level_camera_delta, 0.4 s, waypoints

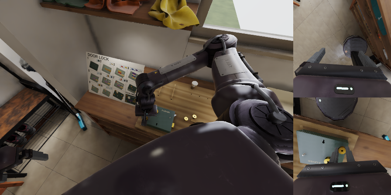R -2 609 267, 0 100 0, -100 0 0, 22. L -408 434 13, 0 100 0, 86 0 50, 110. Base. Head -30 56. Camera 698, 0 83 56, 100 0 0

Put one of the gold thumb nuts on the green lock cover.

R500509500500500500490 L500500500 B500500500 E500500
